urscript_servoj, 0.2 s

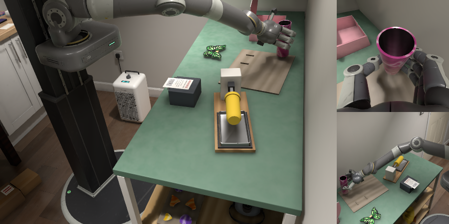R joints -24 83 47 58 32 -4 4, 655 713 118, 36 78 -51, 91 -41 1, 51, tips 0 -37 175, 30 32 177, 0 38 178, -30 35 178. Torso joints 888. Base. Camera 1007 -662 750, -50 62 -60, 82 56 -10
servoj([-0.4113, 1.4458, 0.8129, 1.0178, 0.5640, -0.0752, 0.0716])
rq_move(169)
set_thumb([0.000, -0.037, 0.175])
set_index([0.030, 0.032, 0.177])
set_middle([0.000, 0.038, 0.178])
set_ring([-0.030, 0.035, 0.178])
set_torso([0.888])
set_base([0.000, 0.000, 0.0000])

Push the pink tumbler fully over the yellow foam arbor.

servoj([-0.4436, 1.2857, 0.6127, 1.1021, 0.6381, -0.0180, 0.1121])
rq_move(193)
set_thumb([0.000, -0.020, 0.171])
set_index([0.030, 0.027, 0.176])
set_middle([0.000, 0.024, 0.175])
set_ring([-0.030, 0.026, 0.176])
set_base([0.000, 0.000, -0.0003])
